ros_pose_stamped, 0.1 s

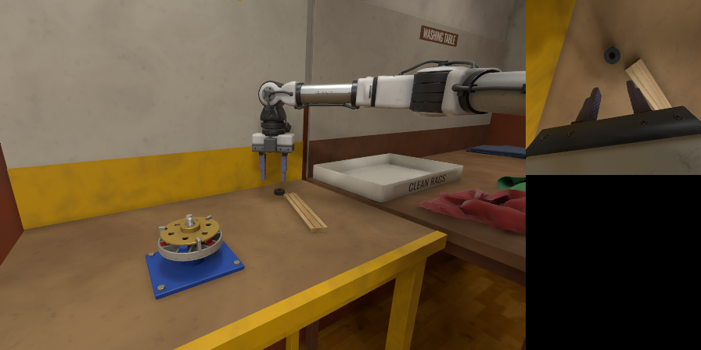R 826 241 69, 0 0 -100, -42 -91 0, 47. Base. Camera 137 385 265, 95 -16 -26, -17 -99 0
pose: {position: {x: 0.8265, y: 0.2409, z: 0.0686}, orientation: {x: 0.976, y: -0.216, z: -0.001, w: 0.001}}
gripper: {position: 0.0466}
base: {forward: 0.0000, left: 0.0000, turn_left: 0.000}

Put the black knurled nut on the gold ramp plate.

pose: {position: {x: 0.8608, y: 0.2170, z: 0.0589}, orientation: {x: 0.988, y: -0.156, z: 0.001, w: -0.002}}
base: {forward: -0.0001, left: -0.0002, turn_left: 0.000}
